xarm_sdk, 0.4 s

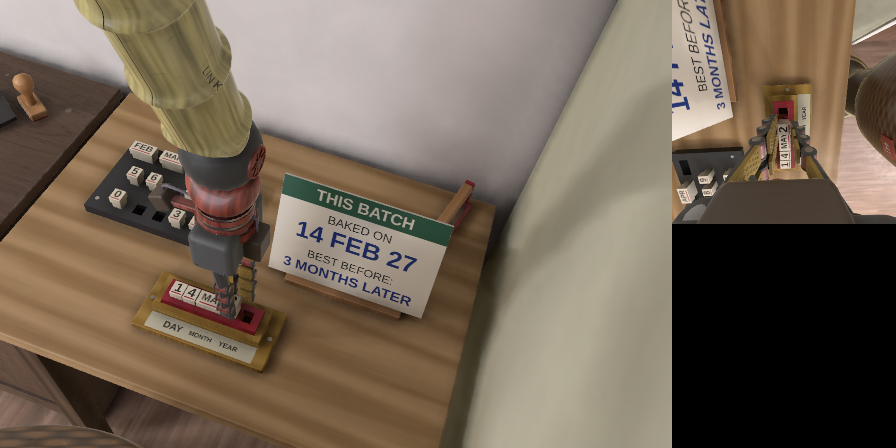R 389 -165 72, -1 1 -100, -93 37 2, 19. Camera -30 -222 785, 60 -10 -79, -5 -100 8
arm.set_servo_cartesian([388.6, -165.0, 72.4, 179.1, 0.0, -111.8])
arm.set_gripper_position(124)

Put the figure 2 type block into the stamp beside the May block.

arm.set_servo_cartesian([388.6, -164.9, 69.9, 179.2, 0.0, -111.8])
arm.set_gripper_position(2)
